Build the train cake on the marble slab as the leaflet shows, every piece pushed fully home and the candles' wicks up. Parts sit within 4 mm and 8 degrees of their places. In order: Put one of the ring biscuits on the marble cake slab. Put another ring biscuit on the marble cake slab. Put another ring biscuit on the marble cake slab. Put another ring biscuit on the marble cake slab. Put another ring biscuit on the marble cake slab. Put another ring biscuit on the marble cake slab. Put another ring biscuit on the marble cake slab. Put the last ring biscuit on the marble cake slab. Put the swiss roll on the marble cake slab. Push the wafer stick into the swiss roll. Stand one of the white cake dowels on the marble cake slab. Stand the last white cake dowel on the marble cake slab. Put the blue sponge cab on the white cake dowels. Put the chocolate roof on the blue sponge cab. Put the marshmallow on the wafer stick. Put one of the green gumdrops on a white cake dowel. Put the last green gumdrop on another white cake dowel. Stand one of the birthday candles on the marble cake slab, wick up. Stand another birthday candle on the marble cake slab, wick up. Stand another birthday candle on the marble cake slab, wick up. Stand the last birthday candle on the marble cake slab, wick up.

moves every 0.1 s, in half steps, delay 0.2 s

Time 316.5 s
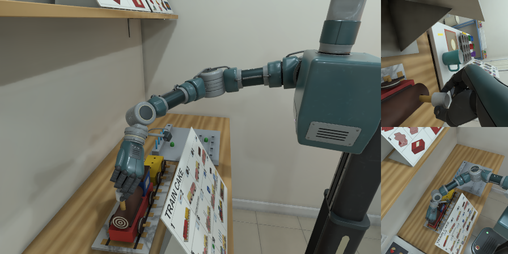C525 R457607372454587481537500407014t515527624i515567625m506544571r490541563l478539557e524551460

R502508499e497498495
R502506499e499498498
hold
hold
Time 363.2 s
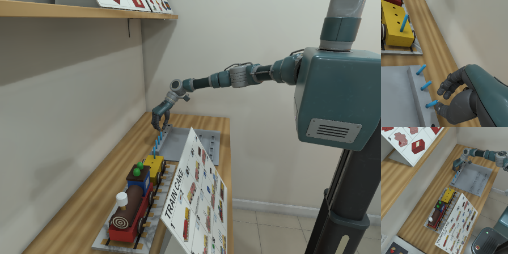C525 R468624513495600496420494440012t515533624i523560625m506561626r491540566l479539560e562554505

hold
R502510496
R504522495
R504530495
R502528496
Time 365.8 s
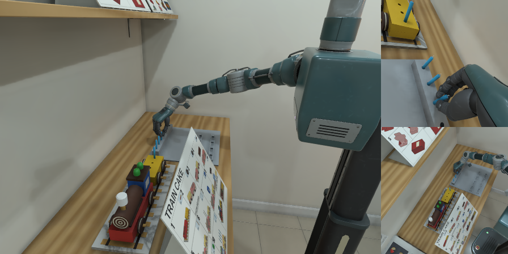C525 R468633513495600496420494440000t515538624i524554625m507551625r490541562l479540556e559559501

R502450496e511470517
R505434492
R509440485
R516452461
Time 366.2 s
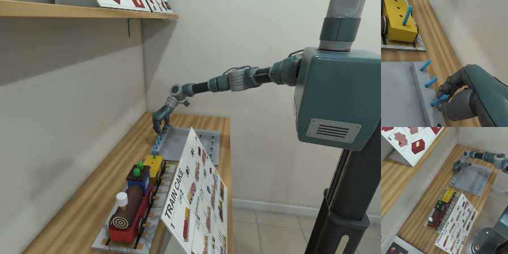C525 R468627513495600496420494440000t515538624i523554625m507551625r490541562l479540556e562554505

R520462435
R525474408
R526482391e531478518
R520488383e516478511
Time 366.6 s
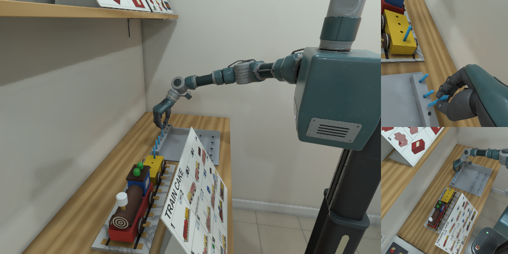C525 R471618504495600497420494440000t515538624i523554625m507551625r490541562l479540556e570549511

R514490380e500478504
R508492379498500501500
R506492380
R500492381
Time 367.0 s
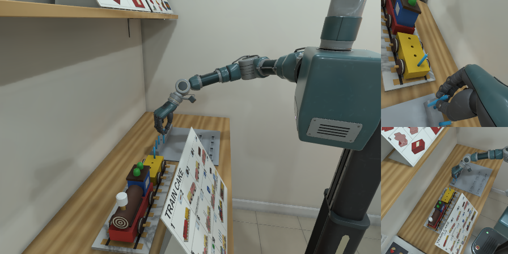C525 R474616481494600497420493440000t515538624i523554625m507551625r490541562l479540556e571544512

R492492384e451486479
R482494398
R475498419
R469504451
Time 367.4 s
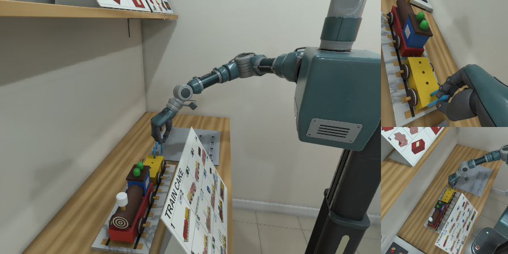C525 R473614457494600496420493440000t515538624i523554625m507551625r490541562l479540556e563541508

R469512477
R479514492
R491512496
hold
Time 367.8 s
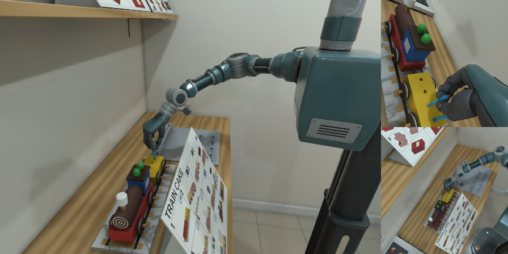C525 R467616449494600496420493440000t515538624i523554625m507551625r490541562l479540556e556543504

hold
hold
hold
hold
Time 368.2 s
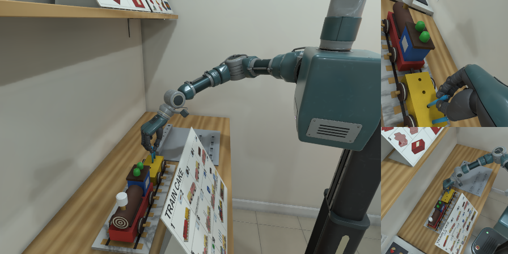C525 R466617449494600496420492440000t515538624i523554625m507551625r490541562l479540556e556544503

hold
R501502497
R499504498501500502500
R499506498
R501506497
R502506496t499503499
R502504496
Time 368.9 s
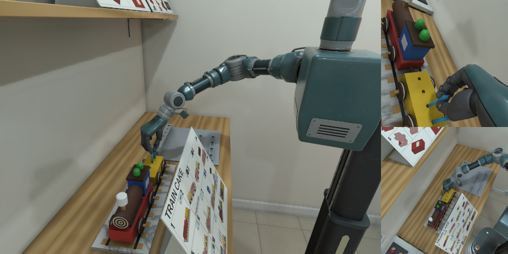C525 R466618449493600496420492440000t515538624i523554625m507551625r490541562l479540556e555545503

hold
hold
hold
R502504496
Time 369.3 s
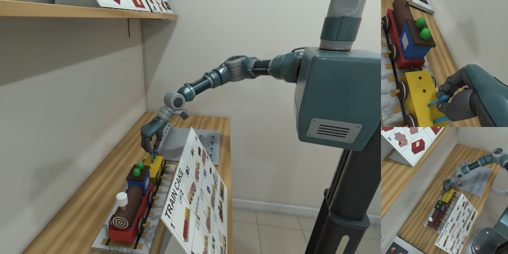C525 R466619449493600496420492440000t515538624i523554625m507551625r490541562l479540556e555545503

R502508496
R502514496
R501516497
R501516497
R501510497
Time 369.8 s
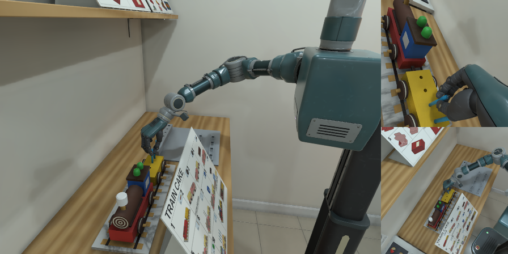C525 R466621449493600496420492440000t515538624i523554625m507551625r490541562l479540556e555547503

R502504496
hold
hold
hold
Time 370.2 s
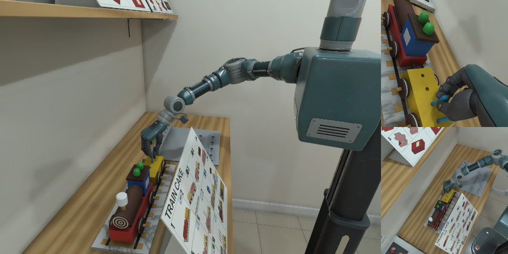C525 R466623449493600496420492440000t515538624i523554625m507551625r490541562l479540556e555548502

Rt500503499i500499499
Rt500501500i500499500m500499500
Rt500499500i500501500m500501500
Rt500498500i500501500m500502500
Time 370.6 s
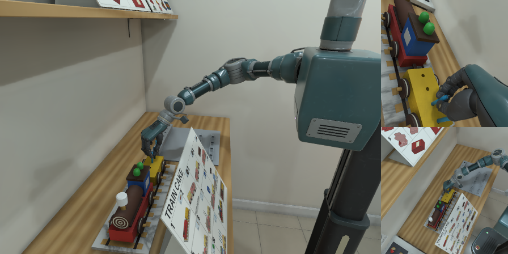C525 R466623449493600496420492440000t515538624i524554625m507551625r490541562l479540556e555548502

Rt500498500i500502500m500503500
Rt500497500i500503500m500503500
Rt500496500i500506500m500506500r500500501l500500501
Rt500497500i500505500m500507500r500500502l500500502
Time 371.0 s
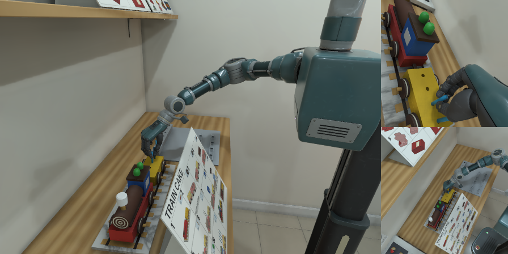C525 R466623449493600496420492440004t515536624i524555625m507554625r490541562l479540556e555548502

Rt500499500m500505500
Rr500500502
Rr500500502l500500501
hold
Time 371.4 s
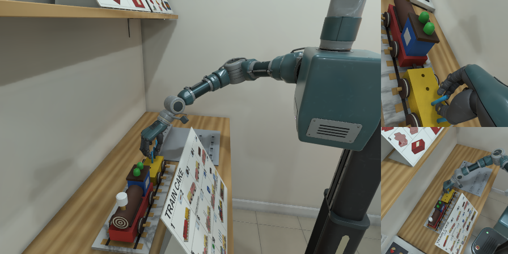C525 R466623449493600496420492440013t515533624i524561625m507561625r490541564l478540558e555548502

hold
R501478497l501499501e499486503
R502458499m500499500r500499501e503474508
R501448502i500499500
R504456507
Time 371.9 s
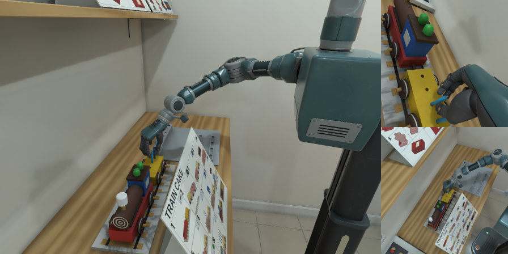C525 R466619449493600496420492440013t515533624i524561625m507561625r490540566l479539560e555545503

R503468527
R502480548
R501498573
R502508589
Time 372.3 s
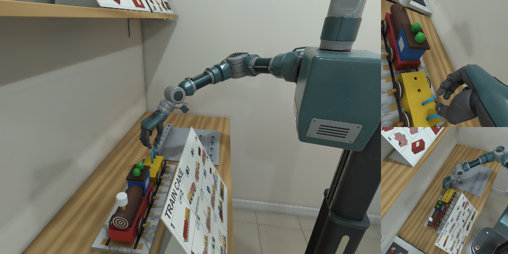C525 R466613454493600496420492440012t515533624i524560625m507560625r490540566l479539560e558542506

R503516598e526518512
R502518600
R501520599
R502524596
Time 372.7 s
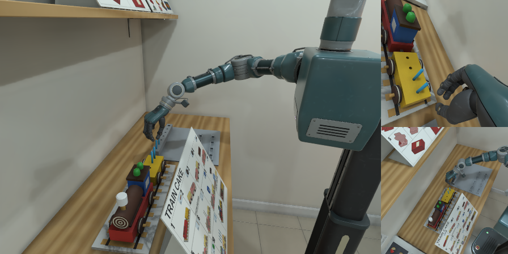C525 R466615474493600496420492440012t515533624i524560625m507560625r490540566l479539560e564546508

R502526593
R503528591501500497500
R502524574
R500518552e484510486
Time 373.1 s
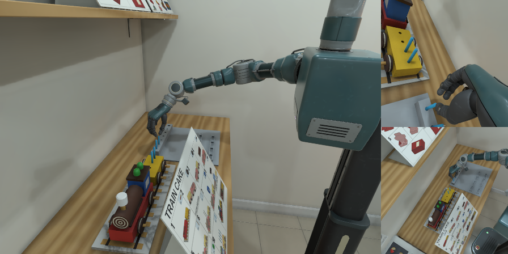C525 R467621494494600496420493440012t515533624i524560625m507560625r490540566l479539560e566552508

R500508526
hold
R503498498
hold
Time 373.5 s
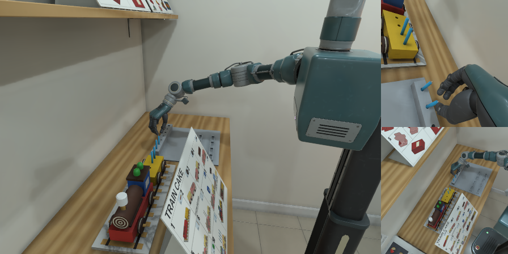C525 R467624502495600496420493440012t515533624i524560625m507560625r490540566l479539560e564553506

hold
hold
R501510497
R501522497
R502530496
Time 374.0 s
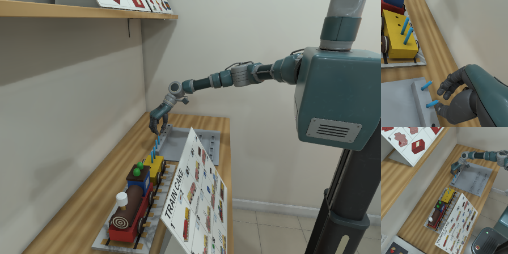C525 R467624502495600496420494440012t515533624i524560625m507560625r490540566l479539560e564553506

R502530496
R502528496
R502526496
R502516496
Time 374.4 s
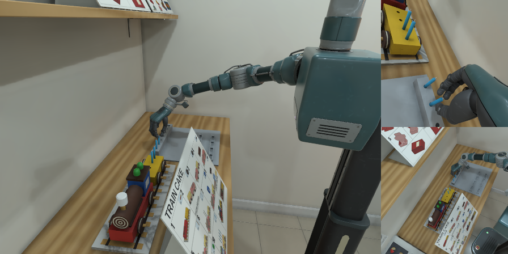C525 R467630502495600496420494440012t515533624i524560625m507560625r490540566l479539560e562557504

R501506497
hold
hold
hold
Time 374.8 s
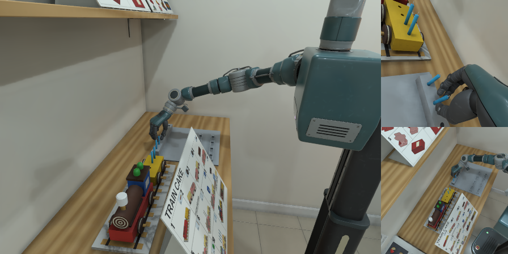C525 R467633502495600496420494440012t515533624i524560625m507560625r490540566l479539560e561558503

Rt500504500i500495500m500495500
hold
Rt500504500i500494500m500495500
Rt500504500i500494500m500495500
Rt500504500m500495500
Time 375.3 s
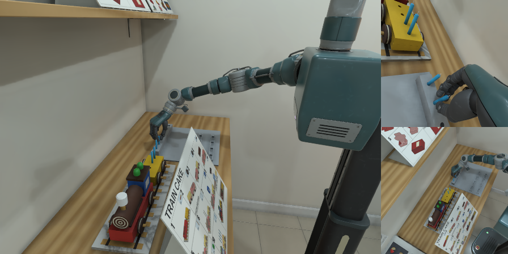C525 R467633502495600496420494440004t515537624i524555626m507555625r490540566l479539560e561558503

R503498498t500501499i500498499m500499499
Rt501503499i499499499m500499499r500501498l500500498
Rt501506498i499498499m499497498r500500497
Rr500500497l500500498
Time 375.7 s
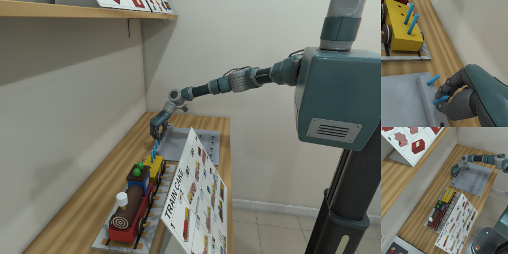C525 R467633502495600496420494440001t515537624i524552626m507553625r490540566l479539559e562558503

Rt500504499i499496499r500500497l500501498
hold
hold
R502474496
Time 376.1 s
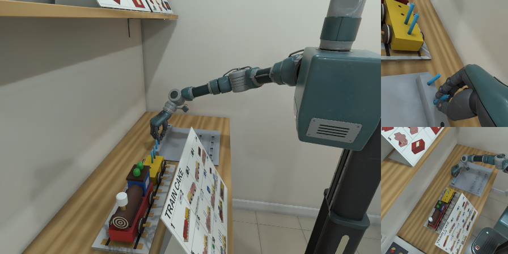C525 R467633502495600496420494440000t515538624i524552626m506551625r490540562l478540556e562558503

R502450496
R505434492501498502500
R508440483e515466519
R516450461500494500500
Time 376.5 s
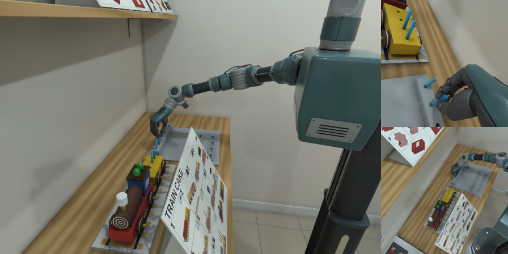C525 R467626501494600496420493440000t515538624i524552626m506551625r490540562l478540556e564554506

R521460437500492500500
R525472408500490500500
R524476392500488500500
R520482383500488500500e497486502
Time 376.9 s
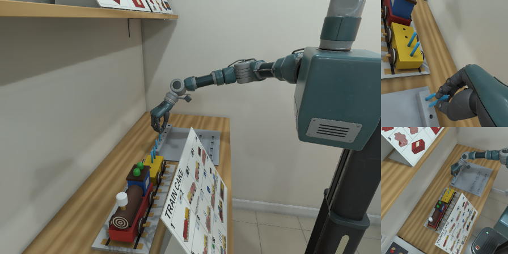C525 R470617490494600496423493436000t515538624i524552626m506551625r490540562l478540556e569549510

R516486383500488500500e486486497
R509486380499488498500e475488490
R505486381499488498500e463494483
R496486382498488501500e458494479
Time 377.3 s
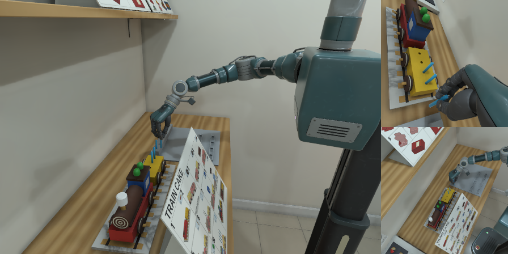C525 R473614467495600496429493430000t515538624i524552626m506551625r490540562l478540556e567546510

R490490388498488501500e448496471
R481496408500490500500
R475504431500492500500
R470516460500492500500
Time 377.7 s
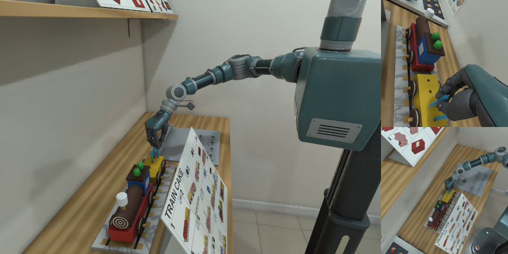C525 R471612445495600495435493424000t515538624i524552626m506551625r490540562l478540556e557544504

R469524482
R481522496
R494516499
hold
